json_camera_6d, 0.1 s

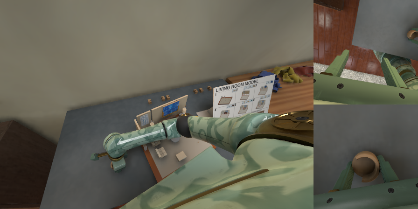R -200 305 570, -20 73 66, -48 -66 58, 50. L -433 210 256, -1 66 75, 95 -23 21, 70. Base. Head -30 49. Camera 651, 0 -66 -75
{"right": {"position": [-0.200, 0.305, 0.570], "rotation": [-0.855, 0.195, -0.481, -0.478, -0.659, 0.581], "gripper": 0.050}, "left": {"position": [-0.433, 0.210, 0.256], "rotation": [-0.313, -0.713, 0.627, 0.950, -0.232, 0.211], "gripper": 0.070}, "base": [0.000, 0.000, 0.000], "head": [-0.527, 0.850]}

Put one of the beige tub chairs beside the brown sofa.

{"right": {"position": [-0.198, 0.298, 0.562], "rotation": [-0.859, 0.190, -0.476, -0.470, -0.662, 0.584], "gripper": 0.040}, "left": {"position": [-0.433, 0.210, 0.256], "rotation": [-0.313, -0.713, 0.627, 0.950, -0.232, 0.211], "gripper": 0.070}, "base": [0.000, 0.000, 0.000], "head": [-0.527, 0.850]}
